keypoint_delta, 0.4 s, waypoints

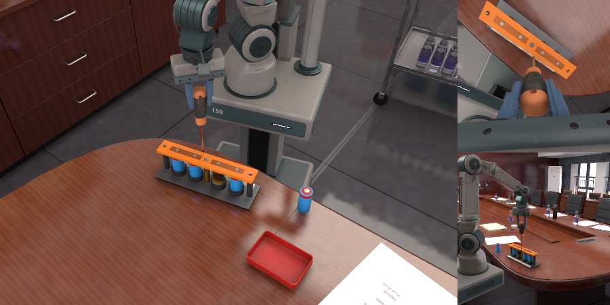R -65 667 834, -1 100 1, -96 0 -28, 31. Camera 1682, 0 71 71, 100 0 0

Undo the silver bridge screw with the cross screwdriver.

R504477489490500496508499501
